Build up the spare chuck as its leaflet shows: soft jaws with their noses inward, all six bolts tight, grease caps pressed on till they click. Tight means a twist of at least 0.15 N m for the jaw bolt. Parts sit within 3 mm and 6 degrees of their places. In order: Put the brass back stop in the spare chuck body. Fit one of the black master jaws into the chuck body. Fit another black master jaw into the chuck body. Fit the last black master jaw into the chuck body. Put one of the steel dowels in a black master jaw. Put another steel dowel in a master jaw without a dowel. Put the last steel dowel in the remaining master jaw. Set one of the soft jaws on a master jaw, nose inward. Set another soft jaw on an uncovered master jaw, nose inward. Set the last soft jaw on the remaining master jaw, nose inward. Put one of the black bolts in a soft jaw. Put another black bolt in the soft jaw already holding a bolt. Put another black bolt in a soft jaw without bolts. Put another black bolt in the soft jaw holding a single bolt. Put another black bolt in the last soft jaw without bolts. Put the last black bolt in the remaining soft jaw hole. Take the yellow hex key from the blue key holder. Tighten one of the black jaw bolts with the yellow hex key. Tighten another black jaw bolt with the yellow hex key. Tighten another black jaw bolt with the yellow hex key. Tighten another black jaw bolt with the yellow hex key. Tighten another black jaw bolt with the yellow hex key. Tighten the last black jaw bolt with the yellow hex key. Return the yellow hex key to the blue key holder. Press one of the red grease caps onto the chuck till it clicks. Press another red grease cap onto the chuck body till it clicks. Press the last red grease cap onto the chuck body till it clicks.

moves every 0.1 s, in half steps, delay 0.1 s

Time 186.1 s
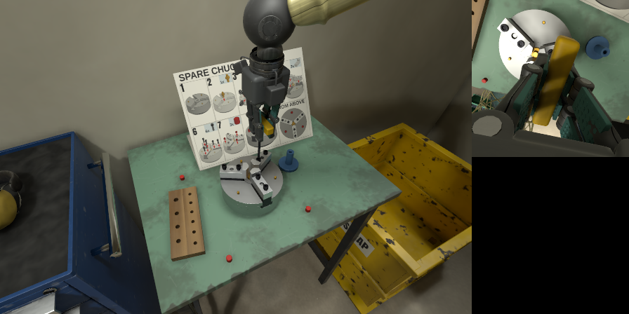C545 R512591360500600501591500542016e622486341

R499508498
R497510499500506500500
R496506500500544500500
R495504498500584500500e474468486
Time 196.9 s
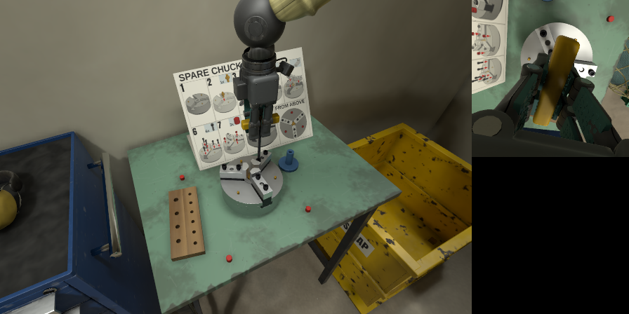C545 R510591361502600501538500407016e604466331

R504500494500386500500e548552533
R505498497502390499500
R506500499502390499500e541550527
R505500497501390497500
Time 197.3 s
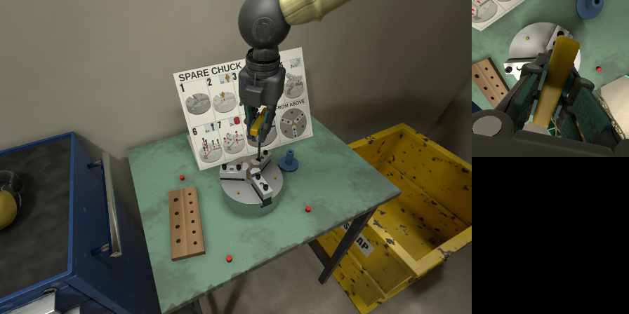C545 R511591360501600502595500468016e614477337

R506500499501392497500e535548523
R504498500500404500500
R504500498500444500500
R500500500500480500500
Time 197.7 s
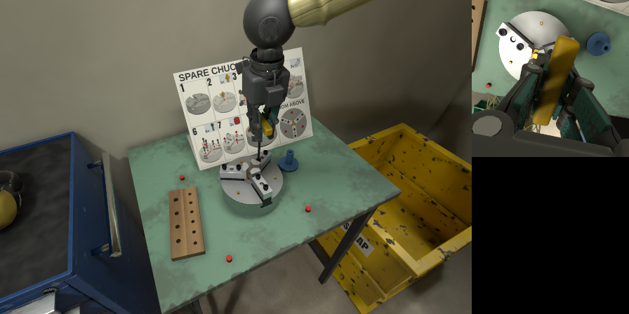C545 R512591360499600501592500540016e622487342

hold
hold
hold
hold
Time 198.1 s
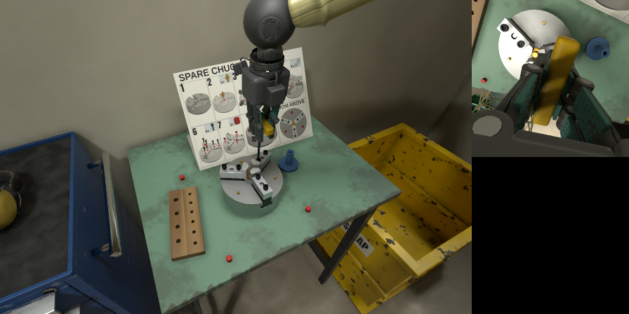C545 R512591360499600501590500543016e623488343

R499502498
R499506498
R499510498
R499510498500508500500
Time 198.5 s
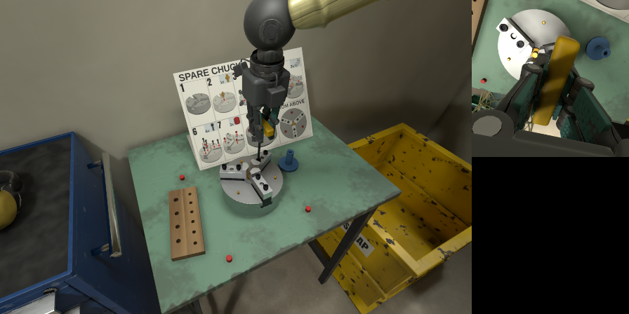C545 R512592360499600501590500543016e622488343

R497506499500542500500e487488495
R495502498500580500500
R493500499500602500500e467460482
R493500499500606500500
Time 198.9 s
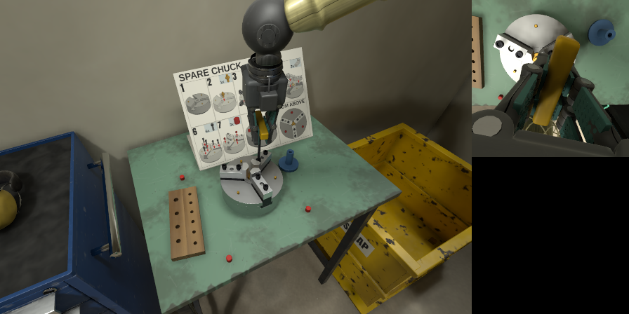C545 R511594360500600501600500503016e619485342

R493500499500608500500e461454478
R492500502500610500500
R493500503500612500500
R493500503500616500500e452452467
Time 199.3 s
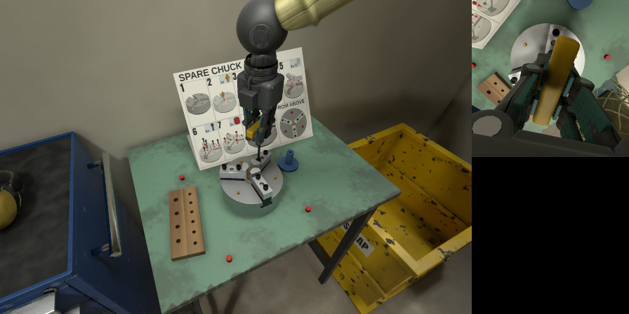C545 R510594361502600501571499429016e611475337

R495500504500618500500
R496500506501618502500
R499500507501620502500e444450460
R501500506500618500500
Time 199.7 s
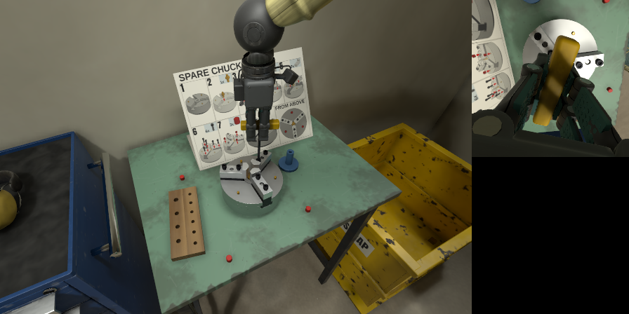C545 R509594362502600499489499401016e600464329

R503500505500618500500
R504500505500618500500
R504500505500618500500e427460448
R506500504499618498500
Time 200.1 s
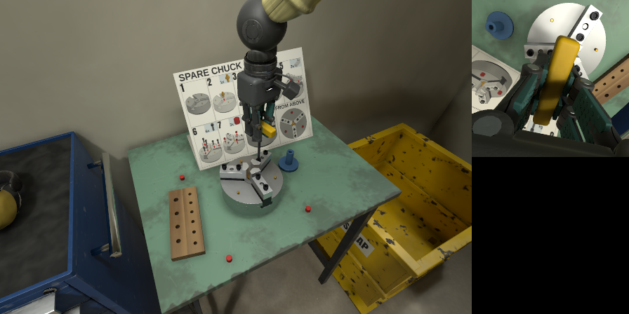C545 R510594363501600498416499446016e586454319

R507500501499618498500
R508500498502618499500e423470443
R507502497502618499500e421476444
R509502496499618498500
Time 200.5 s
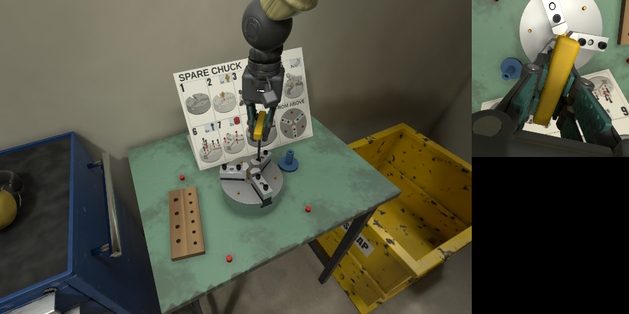C545 R512594364499600498405500532016e571447308

R506502495499616498500
R505502491499618498500
R504502489501618497500e407498438
R502502490501616497500
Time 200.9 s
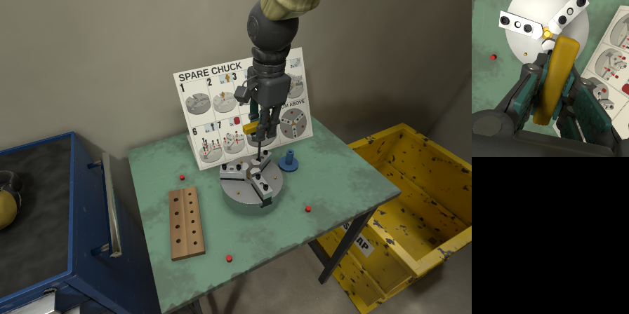C545 R513594363497600499466500594016e554444296

R501498493499590498500
R500488496501534497500
R500484500500474496500
R502488504499424498500
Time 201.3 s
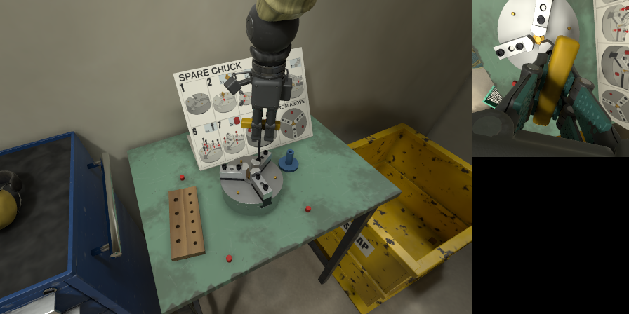C545 R513592361499600501512500599016e540444286

R499498507500394500500
R495500509500384500500e593500562
R494498507500384500500
R493498503500386500500
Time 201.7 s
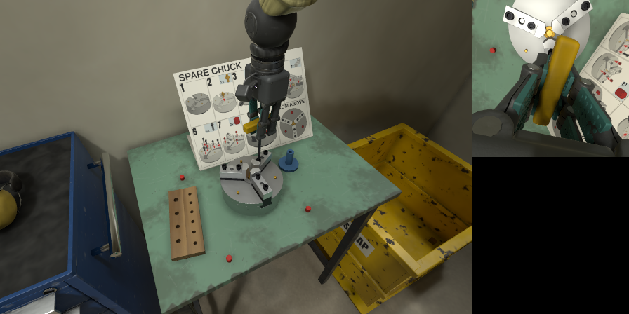C545 R512592363499600499439500579016e555443295

R494500501500386500500
R492500502499384498500e581524559
R494498501499384498500e581528559
R494498501500384500500
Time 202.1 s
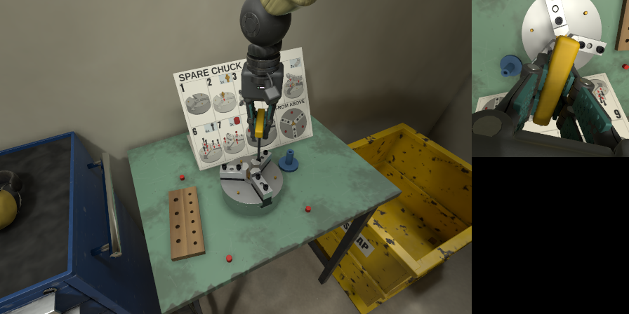C545 R511592363501600498400501503016e573447307

R492498497501386502500e575536556
R493500494500386500500
R496500495502384499500e566544551
R496500495502384499500
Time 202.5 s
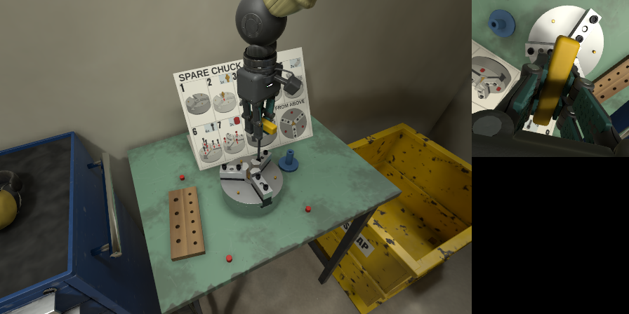C545 R510592363502600498433500426016e588454319

R497498493500384500500e562550548
R498498492500384500500e561552546
R501500493502384499500e557552542
R503500492502384499500
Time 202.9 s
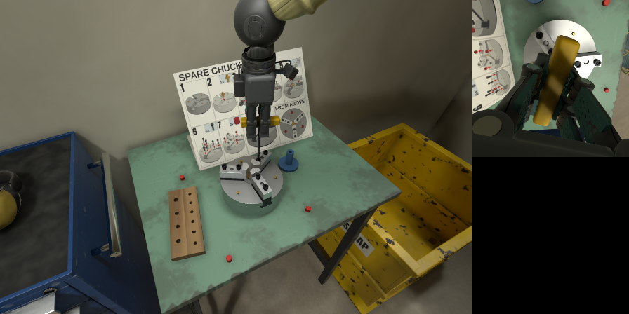C545 R509592362502600500515500401016e602465329

R503500492500386500500e548552533
R503500492499388498500
R505500496502390499500e542550529
R505500497502392499500
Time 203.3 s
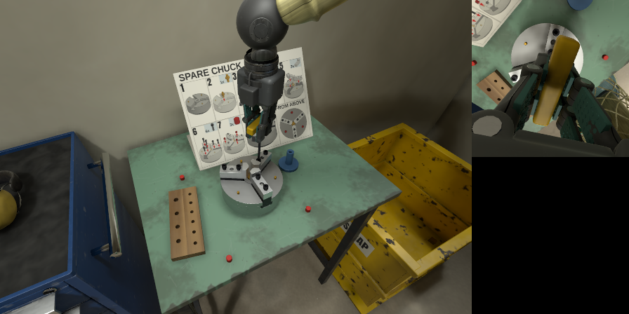C545 R510592360502600501585499447016e612475337

R505498497500394500500e537548522
R505498497500394500500
R504500500502400499500e528542518
R503500501502436499500
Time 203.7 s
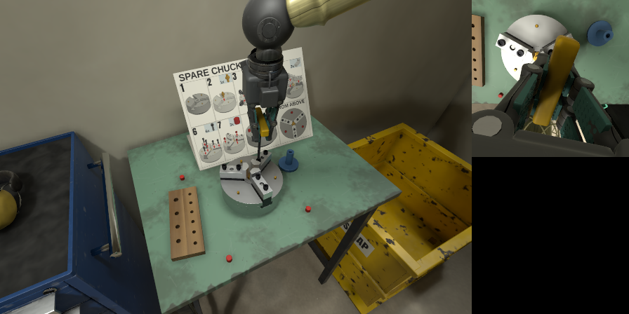C545 R512592360500600501597500524016e621485341

R500500500500476500500
hold
R499498498499498498500
hold
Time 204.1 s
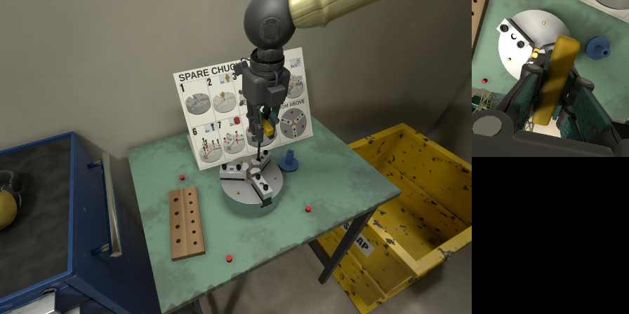C545 R512592360499600501591500542016e623489343

R500500500500500500500
hold
R499502498
R499506498
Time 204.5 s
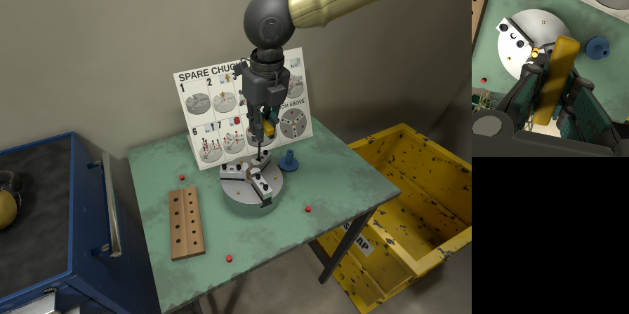C545 R512592360500600501590500543016e623489343

R499510498
R499510498500504500500
R496506497500540500500
R494502496500580500500e477472489
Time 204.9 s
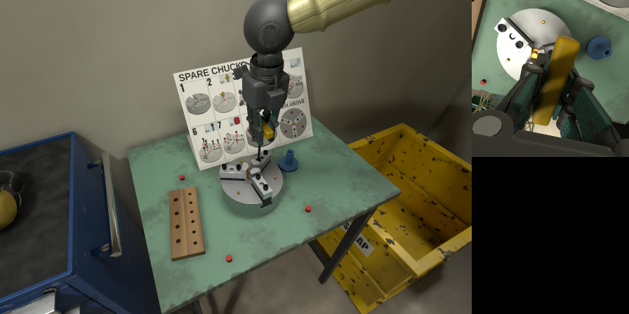C545 R512594360500600501592500538016e622489343

R492500497500600500500
R492500497500606500500
R493500499498608501500e462456480
R492500502498612501500
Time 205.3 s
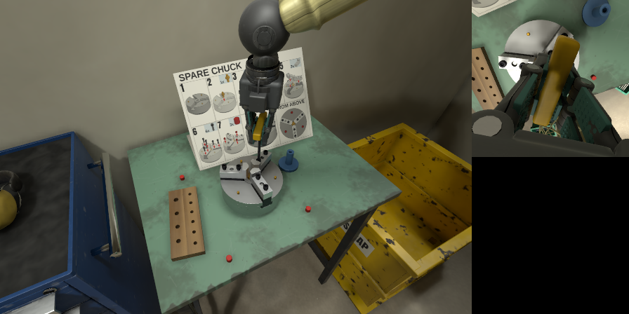C545 R511594360501600501594499465016e616481340

R493500503498614501500e460456475
R495500503498612501500e459456473
R495500504500614500500e454454468
R495500504500614500500
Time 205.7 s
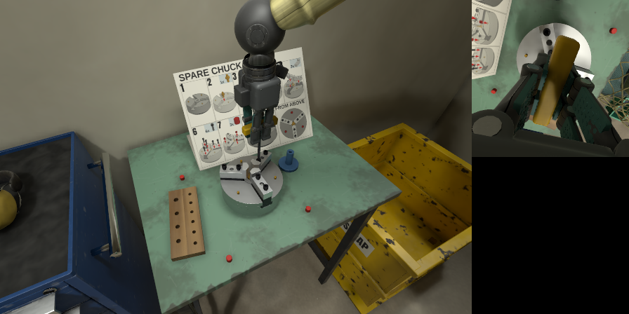C545 R509594361502600500535499406016e607471335

R498500505500612500500
R501500506500612500500e446452461
R503500505500614500500
R503500505500614500500
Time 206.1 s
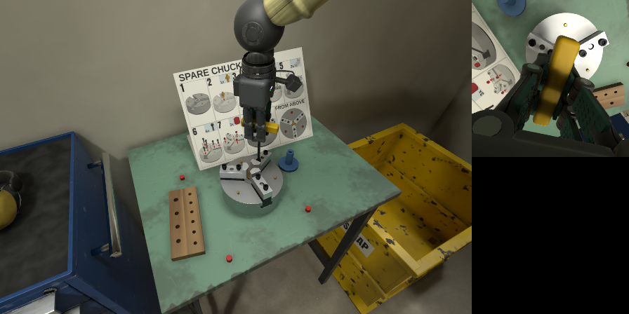C545 R509594363502600498452499412016e596461327

R504500505500612500500e436460453
R505500502500612500500
R507500501500614500500
R508500498499614498500e424468447
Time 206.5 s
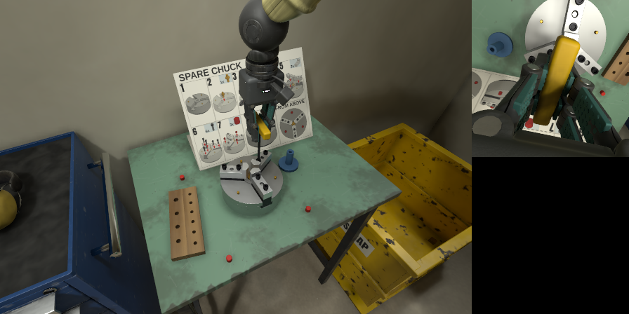C545 R511594364500600498402499479016e582452316

R507502497499614498500
R506502495497612499500
R506502495500612500500
R506502493499612498500e418486443
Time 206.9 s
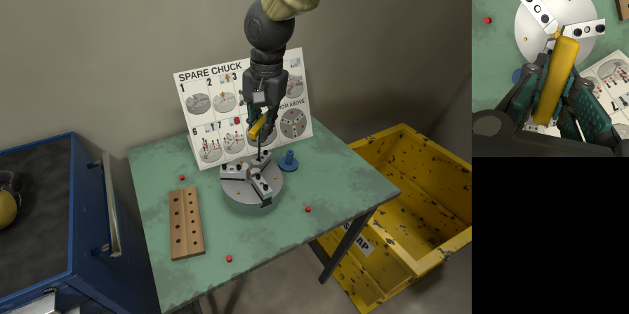C545 R512594363498600498420500560016e567446305

R504502494499584498500
R503502496499538498500
hold
hold
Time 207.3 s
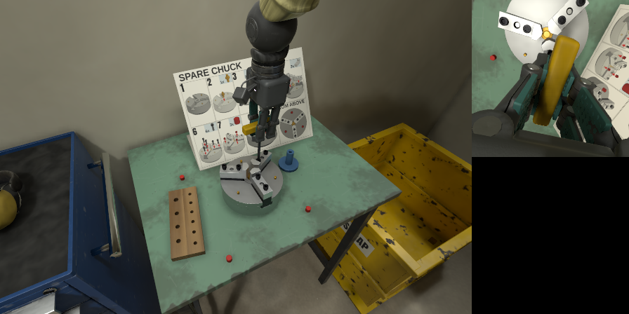C545 R513594363498600499457500590016e555444296

R501490497500490500500
R499480498502474499500
R499474498502460499500
R498476496500448500500
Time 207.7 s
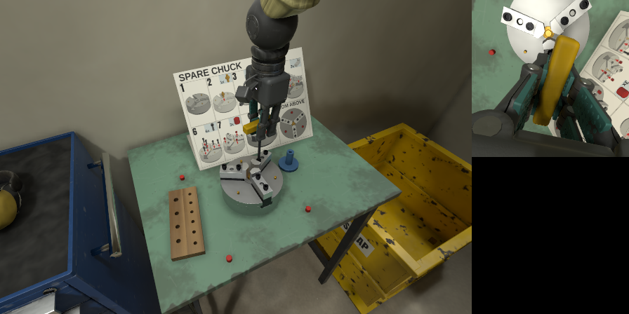C545 R513592363498600500446499584016e557443296

R498482496500424500500
R497484495502404499500e582504534
R499486489504394500500e588510541
R500490485503392501500e586516542
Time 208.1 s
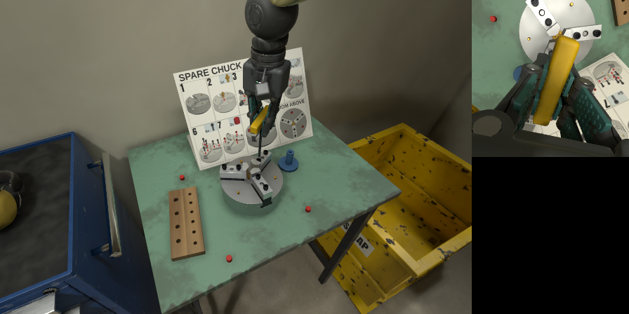C545 R512588362499600499408499538016e570443301

R498492486502392499500e581524546
R497496488504392498500e577530548
R499498487504392498500e576534549
R500498485502392499500e574540549
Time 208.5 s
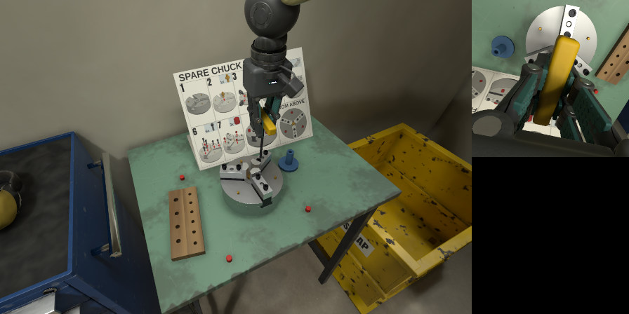C545 R512587359499600500409499458016e588447310

R498498486502394499500e569544549
R498500486502392499500e565548549
R499502487504392498500e559548545
R499502487504392498500e553550543
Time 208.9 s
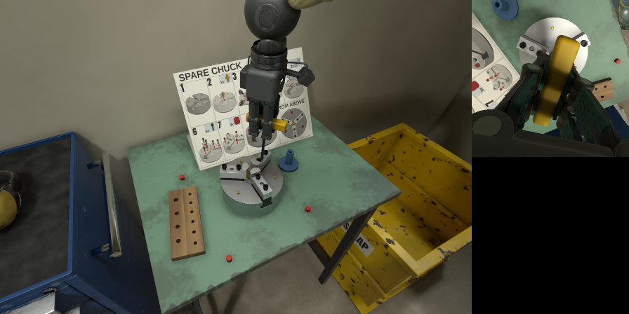C545 R512587356499600500468500405016e603456320

R498500486502392499500e548552542
R498500486502392499500e543552540
R499502487504392498500e539550537
R499502487504392498500e534550535
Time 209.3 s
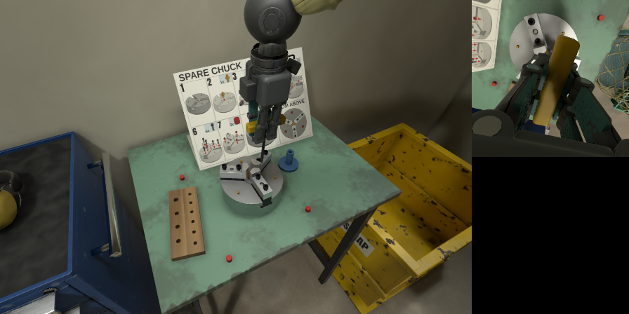C545 R512587353499600500548501412016e614467329

R498502486501392497500e530548530
R500502485501392497500e524546528
R500504485504392498500e523544527
R499504483504392498500e520542524
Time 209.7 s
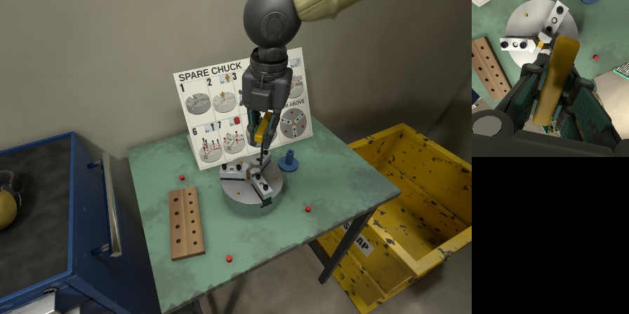C545 R511587350499600500597501475016e620478336

R499506483501392497500e515540524
R499506483501396497500e512536521
R498510486502416499500e508530516
R499514489502442499500e504524514
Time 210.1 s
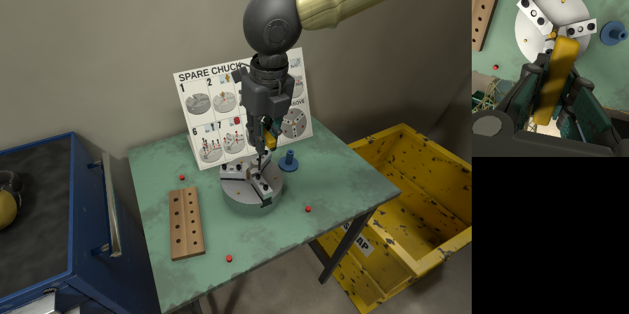C545 R511589346499600501586500550016e624486341

R498510496500472500500
R499504498500492500500
hold
hold
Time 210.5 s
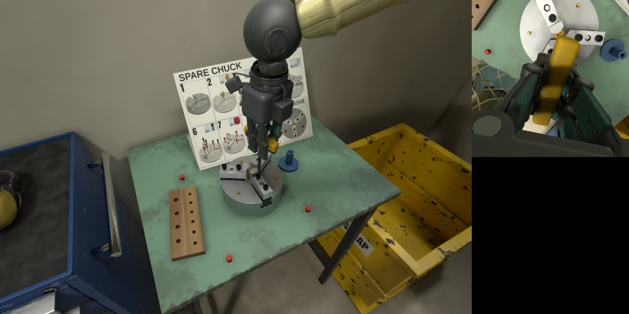C545 R511591346499600501575500566016e624489343

R497500499
R498504501
R498510501
R499510498500506500500
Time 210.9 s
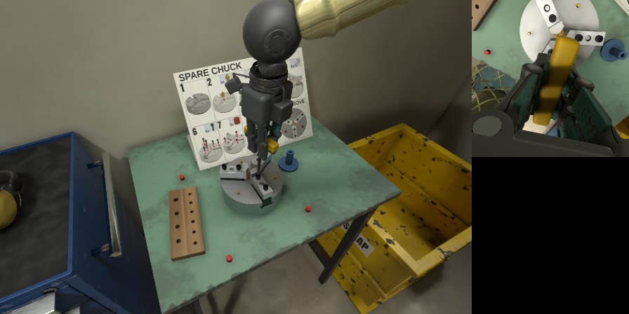C545 R511591346499600501575500566016e624489343

R496506497500542500500
R496502495500582500500e479470488
R493500494500602500500
R492500497500606500500
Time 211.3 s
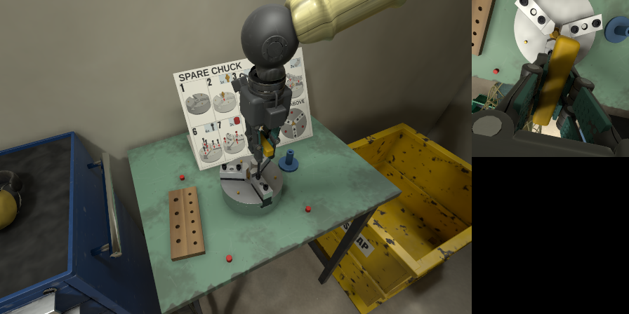C545 R510593345500600502595500530016e621486342

R493500499498608501500e466456479
R493500499498608501500
R494500501498608501500e463456473
R492500502500612500500e460456472
